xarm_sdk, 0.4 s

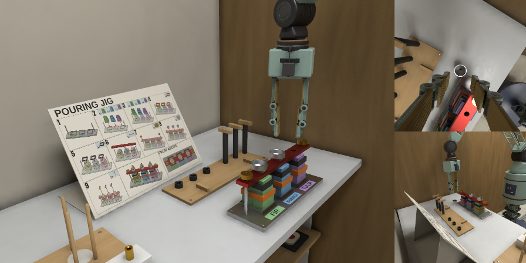R 764 -155 140, -1 1 -100, -94 -35 1, 51. Camera 323 697 456, 66 -68 -32, -72 -69 -3
arm.set_servo_cartesian([764.5, -155.3, 139.7, 179.6, 1.0, -69.5])
arm.set_gripper_position(246)

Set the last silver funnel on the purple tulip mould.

arm.set_servo_cartesian([765.1, -157.9, 76.3, 180.0, 0.1, -69.4])
